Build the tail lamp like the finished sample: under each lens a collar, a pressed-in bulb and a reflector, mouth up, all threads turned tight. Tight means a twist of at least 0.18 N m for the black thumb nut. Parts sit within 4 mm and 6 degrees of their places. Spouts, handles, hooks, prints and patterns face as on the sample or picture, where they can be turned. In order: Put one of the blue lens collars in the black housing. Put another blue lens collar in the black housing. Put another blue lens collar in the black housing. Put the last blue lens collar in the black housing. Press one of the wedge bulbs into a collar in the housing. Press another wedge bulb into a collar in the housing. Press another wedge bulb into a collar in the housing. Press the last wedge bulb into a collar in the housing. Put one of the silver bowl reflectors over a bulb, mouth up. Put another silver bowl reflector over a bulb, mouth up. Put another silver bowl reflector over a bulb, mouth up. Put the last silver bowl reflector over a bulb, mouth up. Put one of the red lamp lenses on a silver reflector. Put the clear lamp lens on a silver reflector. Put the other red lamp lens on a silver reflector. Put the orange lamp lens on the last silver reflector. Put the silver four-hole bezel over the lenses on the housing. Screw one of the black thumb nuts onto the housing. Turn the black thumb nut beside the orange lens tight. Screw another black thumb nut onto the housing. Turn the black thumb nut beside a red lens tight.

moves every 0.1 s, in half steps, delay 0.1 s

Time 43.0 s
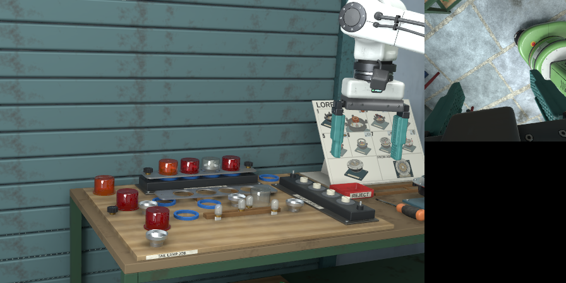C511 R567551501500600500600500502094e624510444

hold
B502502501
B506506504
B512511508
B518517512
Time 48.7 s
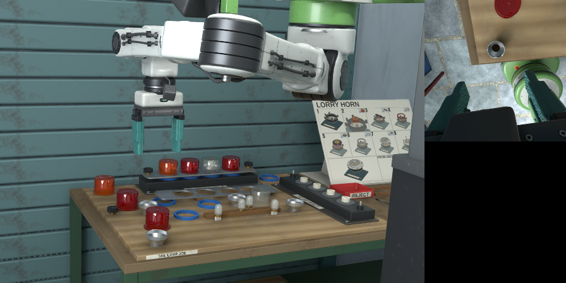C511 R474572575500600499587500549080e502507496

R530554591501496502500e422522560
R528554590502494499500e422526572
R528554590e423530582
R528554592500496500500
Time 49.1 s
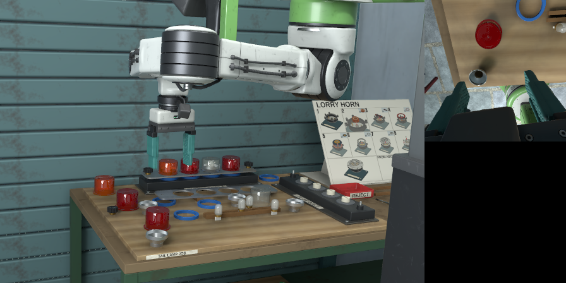C511 R479583592500600500585500552080e485512511

R530554591501496502500
R528556590501496502500
R527558585502496499500e453568595
R524564575502496499500e468584579
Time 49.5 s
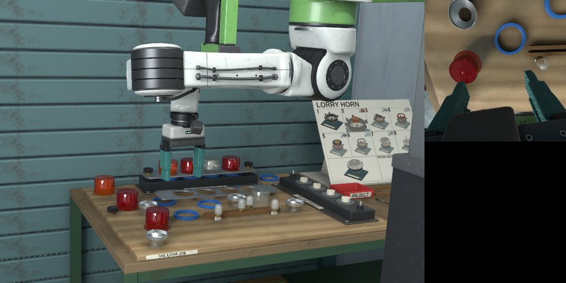C511 R486595612500600500584500554080e472523531

R518564556e482572561
R511552530501498502500e494548535
R505536512e499524517
R500516503500500500500e500508506
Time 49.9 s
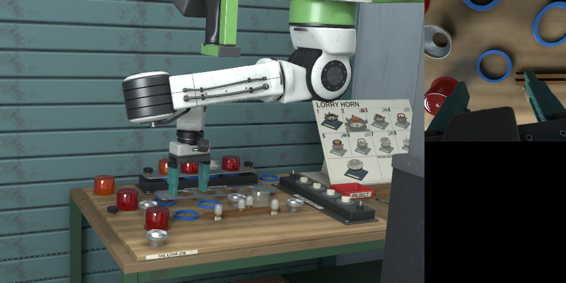C511 R488606620500600500583500556080e469535540

R501504502e500504503
hold
hold
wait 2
R499498498
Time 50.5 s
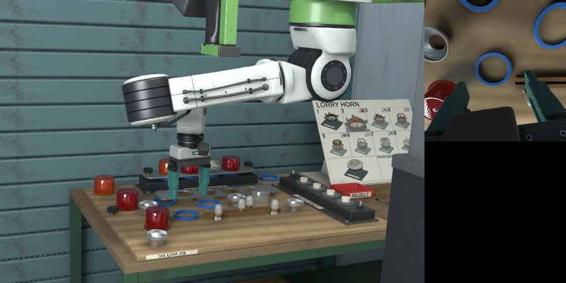C511 R488607620500600500583500556080e469535541

hold
hold
hold
R499510498
R497526497
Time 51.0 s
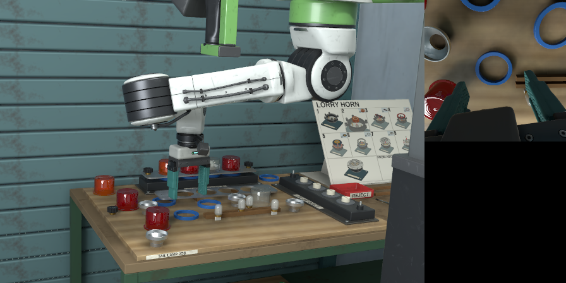C511 R488607620500600500583500556080e469535540

R497544497
R499556498
R500550500
R500532500
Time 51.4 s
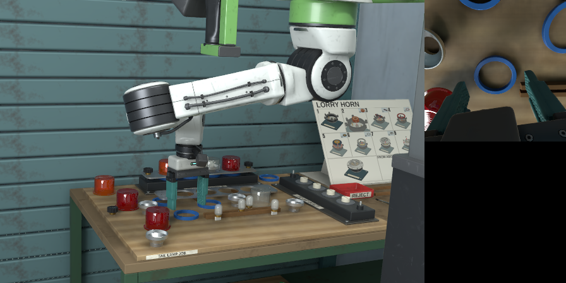C511 R488618619500600500583500556080e471542540

R500514500
hold
hold
R500500500500500500480
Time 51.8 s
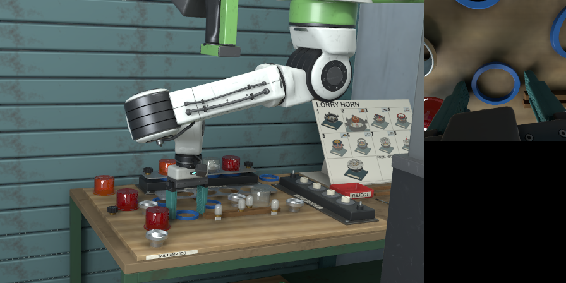C511 R488620619500600500583500556080e471543540

hold
hold
hold
hold
hold
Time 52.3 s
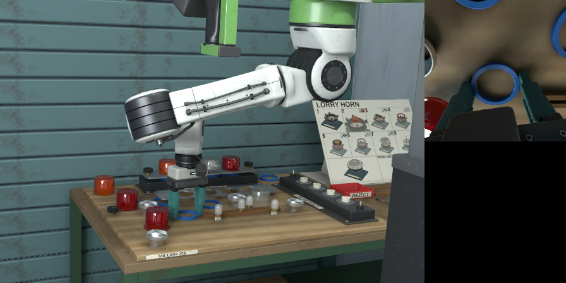C511 R488620619500600500583500556064e471543540

hold
R500498500500500500494
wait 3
R500486500
R500468500
R502440499e492460497
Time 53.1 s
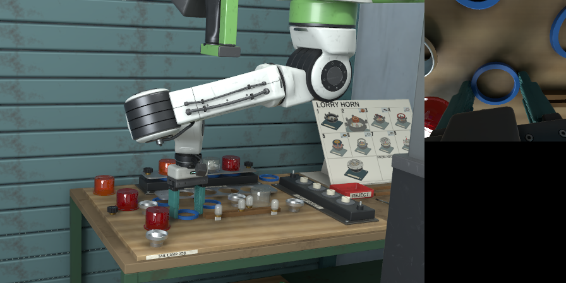C511 R487618619500600500583500556064e471541540

R507422502
R540430515
R576454529500504500500
R600478538500506500500
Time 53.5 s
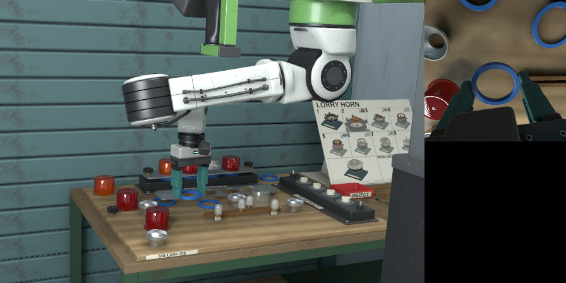C511 R493604621500600500583500556064e468535545

R605492541500506500500e481514597
R608500541500504500500e486522608
R608502541500504500500e494528617
R608502541500506500500e503532625
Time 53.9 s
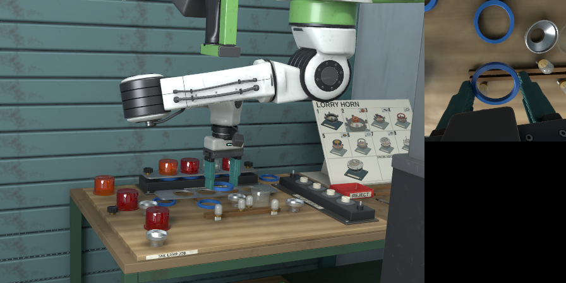C511 R516602630500600500585500552064e465539568

R608500541500506500500e513526633
R607500539502506499500
R605500541500506497500
R606502542499506498500
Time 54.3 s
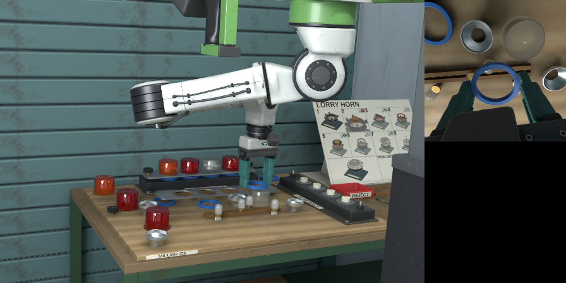C511 R539603638500600500587500548064e471546597

R608502541500506500500
R608500541e570518622
R607500539502504499500e578512613
R605500541502506499500e586510603
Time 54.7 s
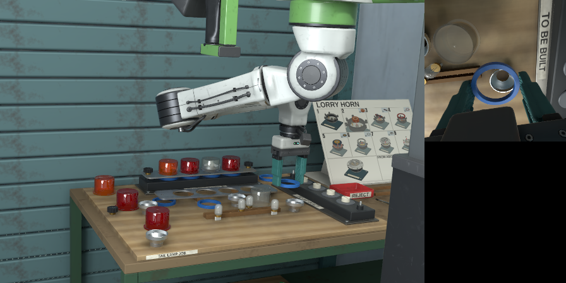C511 R562603647500600500589500546064e486550624

R604502539500506500500e588510593
R597506537500506500500e586508579
R584510532
R557514522502502499500
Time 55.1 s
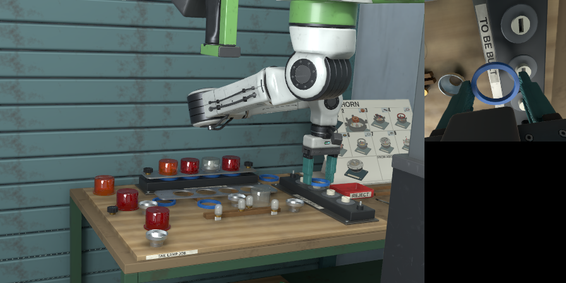C511 R583604655499600499591501542064e504552641

R528518510502502499500
R510512502
R503504500
hold
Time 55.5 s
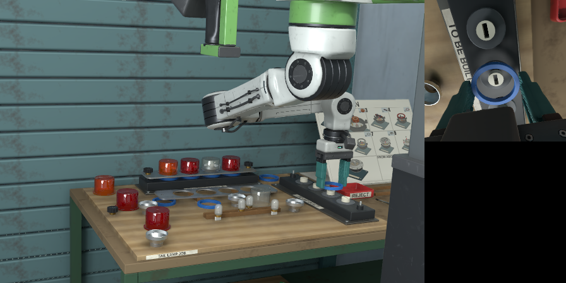C511 R589607657500600500591500541064e508554643

hold
hold
R500512500
R500522500
R500526500
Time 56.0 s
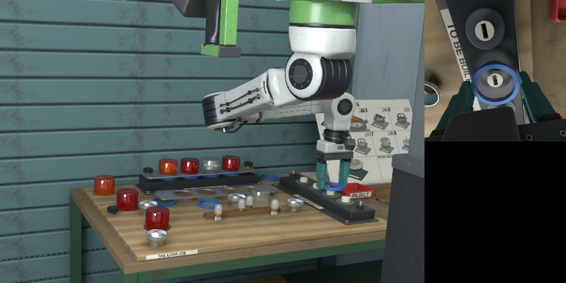C511 R589609658500600500591500541064e508555642

R500522500500502500500
R500514500
hold
hold
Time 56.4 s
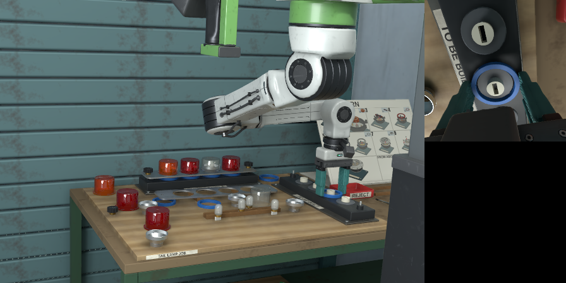C511 R589613658500600500592500540064e508557641

R500498500500500500512
hold
hold
hold
hold
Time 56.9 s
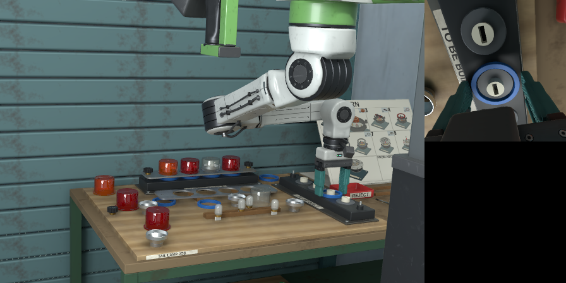C511 R589613658500600500592500540076e508557641

hold
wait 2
R499488498
R496474498500500500503
R482458497500504500500e482472500
